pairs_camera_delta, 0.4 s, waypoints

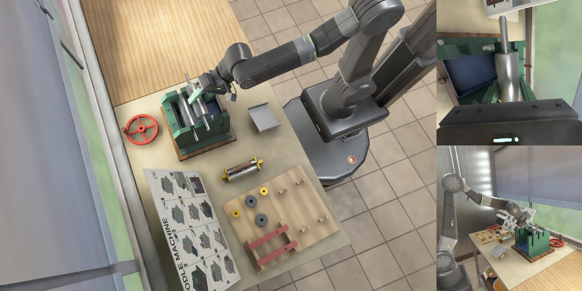R -73 -156 1048, -62 47 63, -70 4 -71, 43. Base. Camera 1144, -3 -31 -95

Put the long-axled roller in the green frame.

position x=+1 y=+2 z=+7 rotation rx=+0.0 ry=+0.2 rz=+0.0 grip=-10 | base forward=+0 left=+0 turn_left=+0.0
